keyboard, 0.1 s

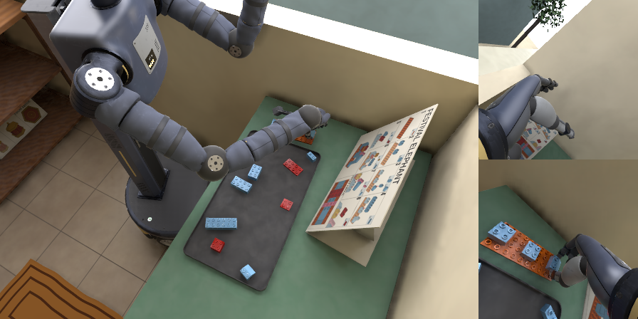R 200 959 701, 7 100 -3, 40 0 92, 14, tips 15 26 124, 15 66 125, 7 45 62, -10 43 56, -22 42 51. L 184 426 715, 16 1 -99, -99 -5 -16, 96, tips 15 12 123, 21 -106 124, 4 -106 125, -13 -107 122, -28 -104 102. Camera 1785, -5 85 53, 100 5 0

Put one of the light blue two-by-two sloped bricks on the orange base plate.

R> f1 w1 x14
